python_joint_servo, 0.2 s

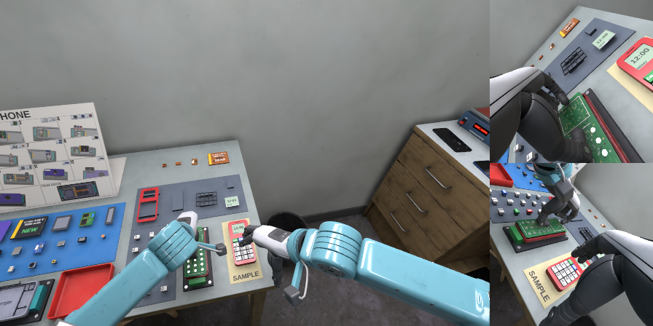R joints 51 25 -83 109 38 -51 33, 348 51 908, -11 14 -98, 57 82 6, 96, tips 15 -12 123, 21 106 124, 4 106 125. L joints -4 20 -23 119 -16 -82 55, 378 238 852, 1 2 -100, -89 -45 -2, 26, tips 16 -19 107, 16 -75 107, 6 -45 62. Torso joints 396. Base. Camera 119 22 1455, 68 19 -71, 27 -96 0
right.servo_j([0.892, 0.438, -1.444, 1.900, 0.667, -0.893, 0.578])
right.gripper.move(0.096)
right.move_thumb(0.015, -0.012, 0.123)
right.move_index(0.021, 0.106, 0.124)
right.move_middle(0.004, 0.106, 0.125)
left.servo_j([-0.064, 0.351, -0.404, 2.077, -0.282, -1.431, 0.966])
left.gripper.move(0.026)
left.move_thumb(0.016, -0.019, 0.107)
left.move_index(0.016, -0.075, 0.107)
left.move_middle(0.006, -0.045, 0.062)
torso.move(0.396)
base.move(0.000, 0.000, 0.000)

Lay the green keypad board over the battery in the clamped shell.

left.servo_j([-0.065, 0.345, -0.405, 2.069, -0.290, -1.429, 0.973])
left.gripper.move(0.011)
left.move_thumb(0.016, -0.024, 0.105)
left.move_index(0.017, -0.070, 0.106)
